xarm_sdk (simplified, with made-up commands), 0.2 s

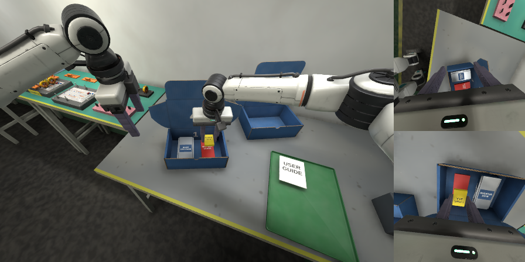R 542 -53 96, 14 0 -99, -4 100 0, 39. L 498 190 243, 18 0 -98, 98 6 18, 90. Base. Head 0 47. Camera 150 0 563, 68 0 -73, -1 -100 0
right.set_servo_cartesian([541.7, -52.9, 95.5, -179.8, 8.0, -178.0])
right.set_gripper_position(258)
left.set_servo_cartesian([497.6, 190.4, 242.5, 169.9, 0.5, 93.3])
left.set_gripper_position(595)
base.move(0.0, 0.0, 0.0)
head.move(-0.3, 47.0)

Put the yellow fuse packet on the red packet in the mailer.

right.set_servo_cartesian([542.7, -52.9, 58.4, -179.9, 8.2, -178.0])
right.set_gripper_position(243)
left.set_servo_cartesian([497.7, 190.4, 242.5, 169.9, 0.5, 93.3])
base.move(0.1, 0.0, 0.0)
